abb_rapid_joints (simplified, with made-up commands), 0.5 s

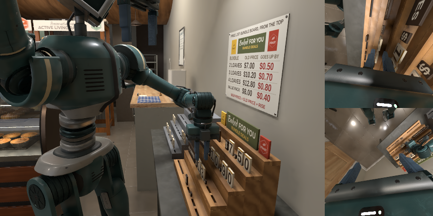R joints 144 29 -97 104 -39 98 -104, 301 -81 1343, 0 0 -100, 0 100 0, 110. L joints 48 41 -61 113 61 -99 1, 400 169 946, 1 0 -100, 87 50 0, 22. Torso joints 493. Base. Camera 571 -542 1288, -41 89 -22, 91 42 0
T_ROB_R: MoveAbsJ [144.2,29.4,-96.8,104.2,-39.4,98.1,-104.3], v10, fine, tool0;
T_ROB_R: g_MoveTo 110.0;
T_ROB_L: MoveAbsJ [48.4,41.4,-61.3,112.8,61.3,-99.4,0.8], v10, fine, tool0;
T_ROB_L: g_MoveTo 21.8;
Set_torso [492.6];
Set_base [0.0,0.0,0.0];

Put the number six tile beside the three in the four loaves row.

T_ROB_L: MoveAbsJ [40.2,66.2,-54.5,128.0,68.6,-92.0,-4.9], v300, fine, tool0;
